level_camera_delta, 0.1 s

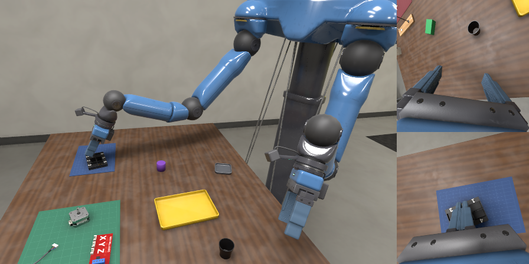R -381 475 772, -45 88 -13, -28 0 96, 2. L 226 407 397, -29 87 -40, 23 47 85, 94. Base. Camera 1372, 2 43 90, 100 -5 0

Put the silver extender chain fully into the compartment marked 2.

R500510500500500500504 L500500500 B500500500
